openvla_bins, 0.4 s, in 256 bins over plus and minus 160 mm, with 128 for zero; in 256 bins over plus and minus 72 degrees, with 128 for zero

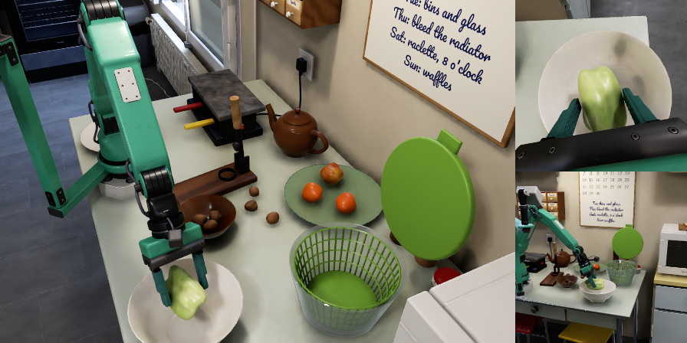R -141 231 880, 21 96 20, -82 28 -50, 70. Camera 821, 0 -79 -61

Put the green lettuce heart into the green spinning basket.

152 71 92 127 124 124 157
